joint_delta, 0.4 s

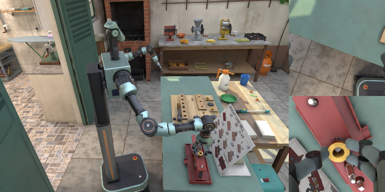R joints 19 57 74 54 -101 -150, 448 -603 157, -3 0 -100, -72 69 3, 21, tips 0 -19 144, 12 19 146, -12 19 146. L joints 14 62 102 -120 83 -79, 542 488 253, 44 0 -90, 0 -100 0, 126, tips 0 75 145, 12 -74 147, -12 -74 147. Torso joints 823. Base. Camera -55 -1325 1100, 19 82 -53, 97 -25 -4

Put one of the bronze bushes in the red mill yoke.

R494493494493511496485t500529486i500473488m500474488 L499501500501499500500 B500500500
